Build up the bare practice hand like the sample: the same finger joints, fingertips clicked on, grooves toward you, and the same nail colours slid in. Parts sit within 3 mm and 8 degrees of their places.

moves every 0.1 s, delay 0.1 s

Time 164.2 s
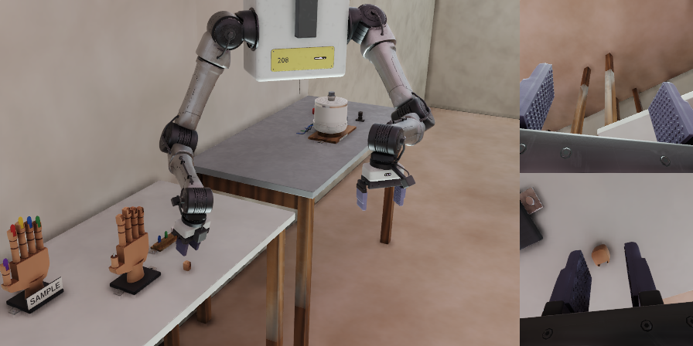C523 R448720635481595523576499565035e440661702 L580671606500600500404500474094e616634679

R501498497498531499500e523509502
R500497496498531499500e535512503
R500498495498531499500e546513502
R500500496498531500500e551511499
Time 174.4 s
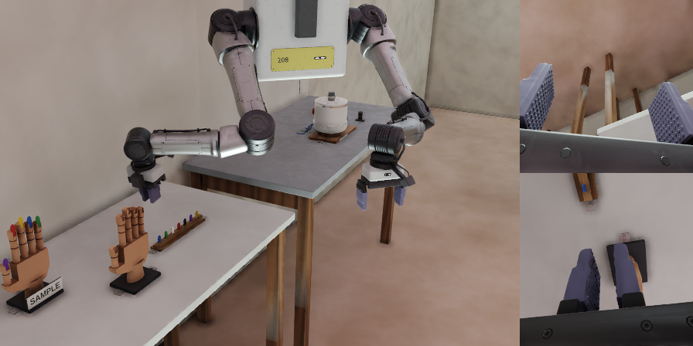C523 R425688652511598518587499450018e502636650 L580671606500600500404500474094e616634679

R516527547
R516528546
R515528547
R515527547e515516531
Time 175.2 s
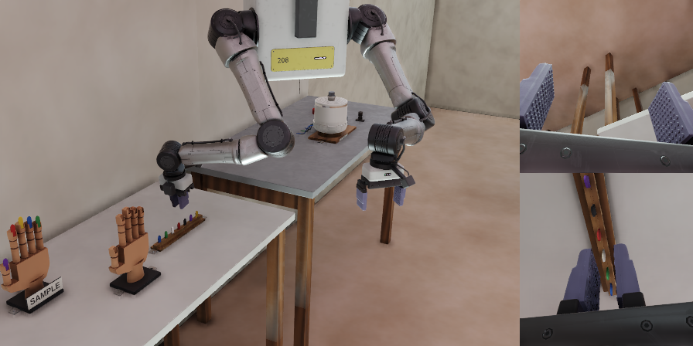C523 R441711689510598518587500451018e514646667 L580671606500600500404500474094e616634679

R513526538e500502502
R509522527e498504504
R505516516e497502501
R502508506e497500498
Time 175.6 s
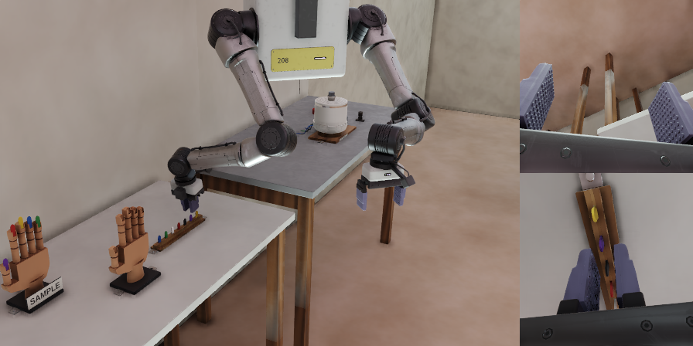C523 R445720701510598518587500451018e514647668 L580671606500600500404500474094e616634679

hold
hold
hold
R499506503
R497513505500499500482
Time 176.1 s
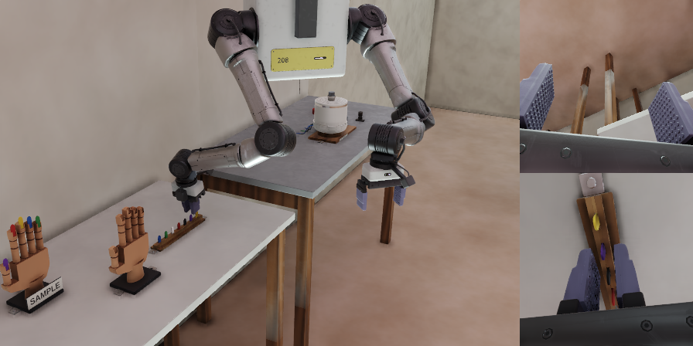C523 R446721702510598518587500451018e513647668 L580671606500600500404500474094e616634679

R497516505
R499514501
hold
R500502500
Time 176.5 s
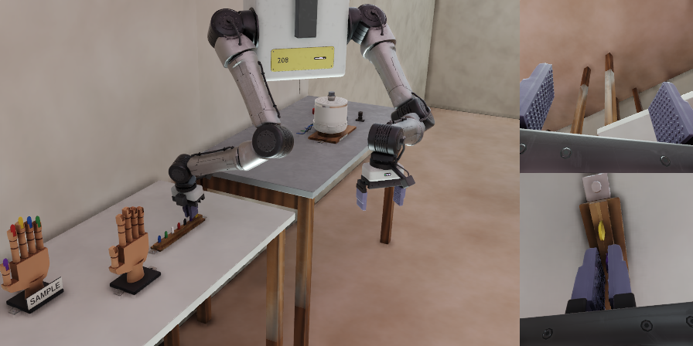C523 R445727703510598518587500451002e511649670 L580671606500600500404500474094e616634679

hold
hold
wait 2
R500494500
R500486499
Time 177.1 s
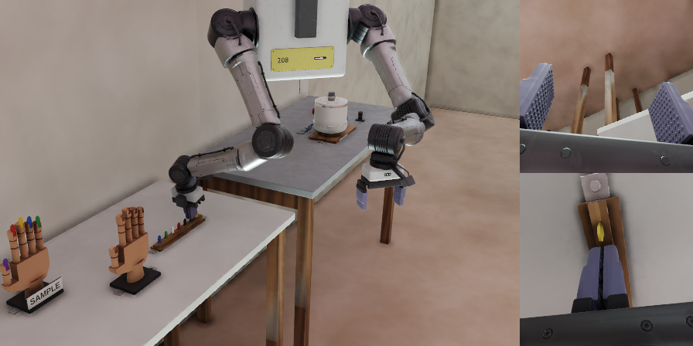C523 R445726703510598518587500451001e512649670 L580671606500600500404500474094e616634679

R498478493
R496474485
R491470472
R488467462
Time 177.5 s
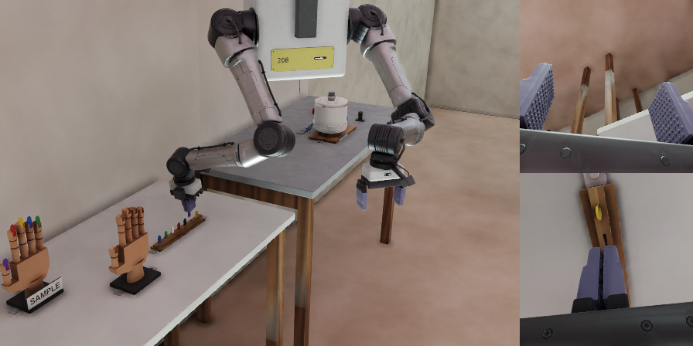C523 R443716697510598518587500451001e512645664 L580671606500600500404500474094e616634679

R486466456
R486467455
R486468455e492480474
R486468455e492479475
